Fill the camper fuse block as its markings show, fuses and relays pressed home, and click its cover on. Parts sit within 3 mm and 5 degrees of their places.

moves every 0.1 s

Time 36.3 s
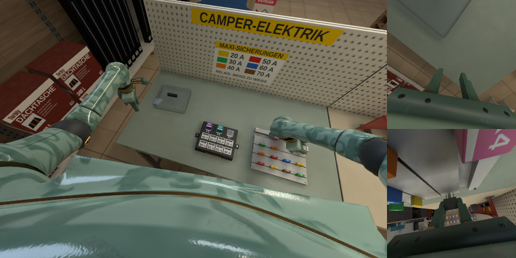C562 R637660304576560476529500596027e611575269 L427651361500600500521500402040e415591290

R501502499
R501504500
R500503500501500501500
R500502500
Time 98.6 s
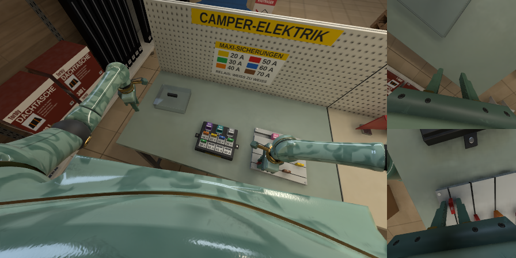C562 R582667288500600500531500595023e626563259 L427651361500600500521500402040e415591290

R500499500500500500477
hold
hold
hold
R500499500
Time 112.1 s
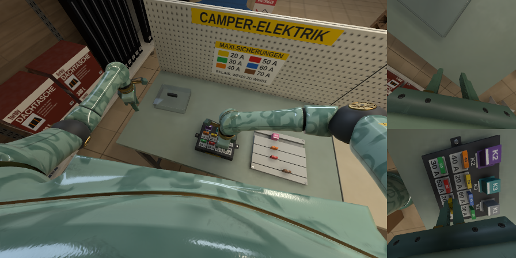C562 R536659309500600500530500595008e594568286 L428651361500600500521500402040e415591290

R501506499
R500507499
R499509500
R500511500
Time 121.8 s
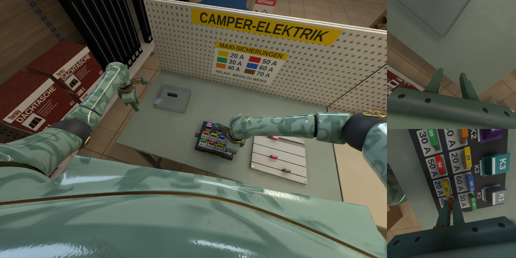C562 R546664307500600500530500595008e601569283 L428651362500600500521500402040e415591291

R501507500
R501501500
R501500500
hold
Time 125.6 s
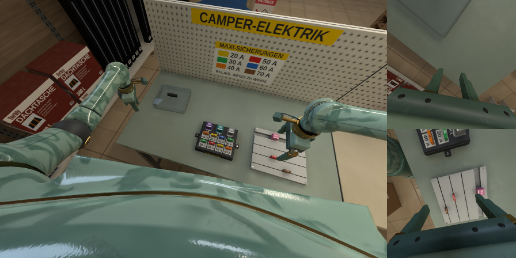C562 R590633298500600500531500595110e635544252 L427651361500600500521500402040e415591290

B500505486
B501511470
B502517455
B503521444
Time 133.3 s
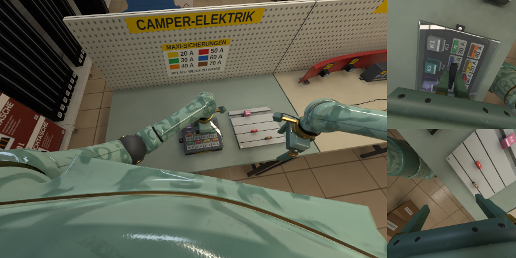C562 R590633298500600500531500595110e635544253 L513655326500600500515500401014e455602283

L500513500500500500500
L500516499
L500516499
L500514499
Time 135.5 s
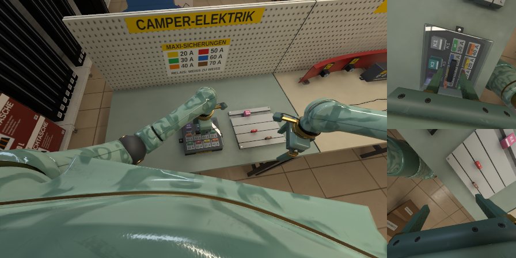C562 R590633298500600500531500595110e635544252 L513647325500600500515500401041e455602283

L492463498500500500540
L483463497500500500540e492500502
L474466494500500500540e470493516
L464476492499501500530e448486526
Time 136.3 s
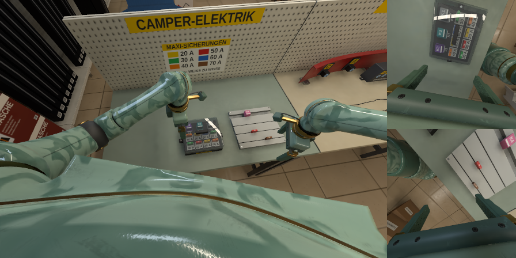C562 R590633298500600500531500595110e635544252 L489628319501600501514500401110e425594291

L474501493e468487501
L480501495
L485500497
L491500497
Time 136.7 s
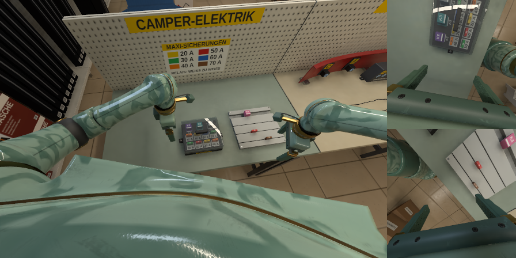C562 R590633298500600500531500595110e635544252 L480628317500600500514500401110e415590291

L495500498
L497500499
hold
hold
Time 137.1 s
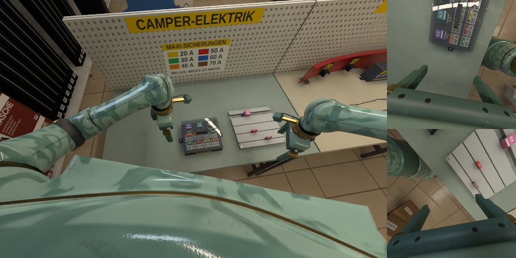C562 R590633298500600500531500595110e635544252 L478628317500600500514500401110e413590290

hold
hold
hold
hold
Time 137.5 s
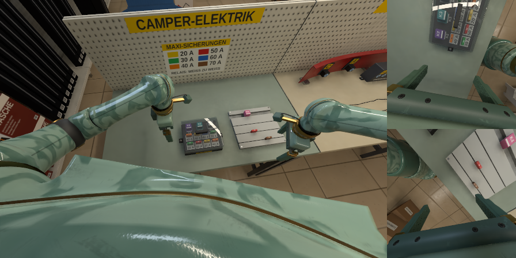C562 R590633298500600500531500595110e635544252 L478628317500600500514500401110e413590290

hold
hold
hold
hold
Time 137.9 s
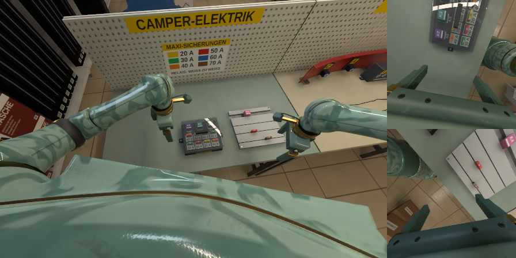C562 R590633298500600500531500595110e635544252 L478628317500600500514500401110e413590290

done
